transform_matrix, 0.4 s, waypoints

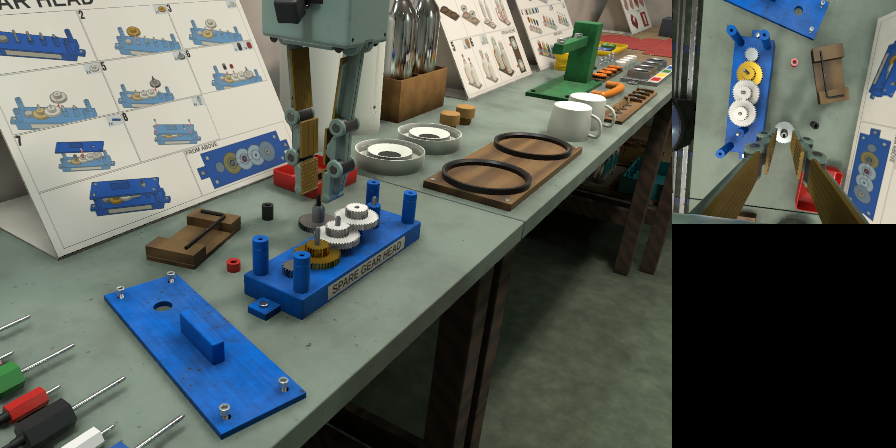R 896 220 65, 0 0 -100, 100 2 0, 28. Base. Camera 464 774 331, 53 -73 -42, -80 -60 4
matrix: -0.020 1.000 -0.001 0.896 1.000 0.020 0.004 0.220 0.004 -0.001 -1.000 0.065; gripper: 0.028
base: 0.000 0.000 0.000

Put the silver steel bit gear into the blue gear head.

matrix: -0.020 1.000 0.000 0.896 1.000 0.020 0.003 0.221 0.003 0.000 -1.000 0.035
